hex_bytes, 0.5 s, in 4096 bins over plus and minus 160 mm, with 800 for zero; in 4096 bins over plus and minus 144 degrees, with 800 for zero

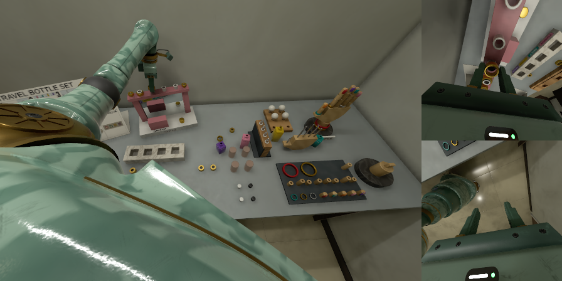R 479 392 -45, -1 100 0, 100 0 -7, 54. L -274 436 599, -21 97 -8, 29 -1 -96, 31. Base. Head 35 56. Camera 665, 0 83 56, 100 0 0

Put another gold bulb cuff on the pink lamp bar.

8008008008008008008137C37F982F7FD87F7FBFFF800800800800800
